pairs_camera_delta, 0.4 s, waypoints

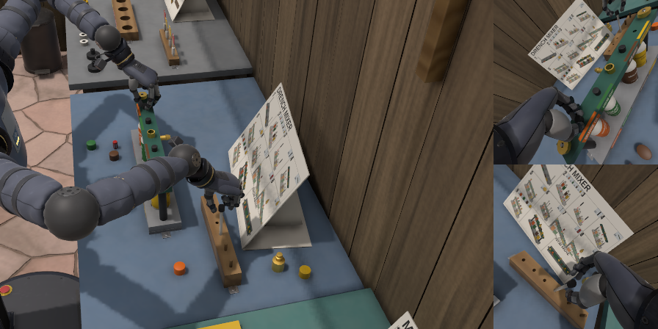R -62 104 1384, -5 76 64, 89 -26 38, 28, tips 16 26 125, 24 69 125, 7 68 126, -10 40 66, -21 40 59. L -308 -183 1665, -6 76 64, -97 -18 13, 9, tips 14 -33 124, 24 -56 126, 6 -56 125, -10 -43 56, -22 -42 51. Base. Camera 1129, 5 -76 -64

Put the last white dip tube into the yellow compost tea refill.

R: position x=+0 y=+2 z=+2 rotation rx=+0.1 ry=+0.0 rz=-0.1 grip=-17 thumb thumb_x=+0 thumb_y=+9 thumb_z=+0 index index_x=+0 index_y=-8 index_z=+0 middle middle_x=+0 middle_y=-10 middle_z=+0 ring ring_x=+0 ring_y=+0 ring_z=+0 little little_x=+0 little_y=+0 little_z=-1 | L: position x=+0 y=+0 z=+0 grip=-9 thumb thumb_x=+1 thumb_y=-11 thumb_z=-3 index index_x=-2 index_y=+8 index_z=-3 middle middle_x=+0 middle_y=+5 middle_z=-2 ring ring_x=+0 ring_y=+0 ring_z=+0 little little_x=+0 little_y=+0 little_z=+0 | base forward=+0 left=+0 turn_left=+0.0
